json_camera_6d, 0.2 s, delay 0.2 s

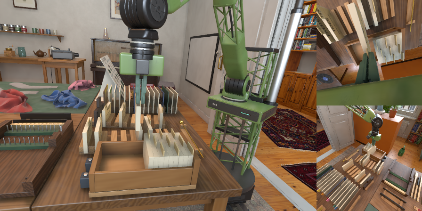R -52 -2 493, -7 95 32, 99 2 16, 2. Base. Camera 346, 7 -95 -31
{"arm": {"position": [-0.052, -0.002, 0.493], "rotation": [-0.142, -0.323, 0.936, 0.987, 0.022, 0.158], "gripper": 0.002}, "base": [0.000, 0.000, 0.000]}

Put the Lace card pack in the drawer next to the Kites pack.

{"arm": {"position": [-0.029, 0.023, 0.411], "rotation": [-0.172, -0.323, 0.931, 0.982, 0.015, 0.187], "gripper": 0.000}, "base": [0.000, 0.000, 0.000]}
